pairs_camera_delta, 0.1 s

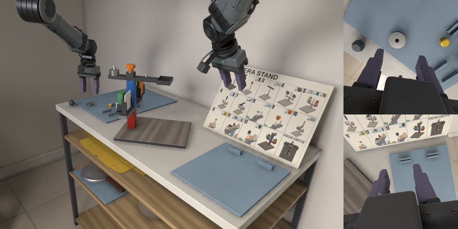R 197 -97 841, 35 65 68, 69 31 -65, 43. L -396 -116 1306, -6 91 41, 96 16 -22, 58. Base. Camera 511, 4 -92 -39

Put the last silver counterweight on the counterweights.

R: position x=+0 y=+0 z=+0 | L: position x=-8 y=+14 z=+16 rotation rx=-0.7 ry=+0.6 rz=-0.7 | base forward=+0 left=+0 turn_left=+0.0
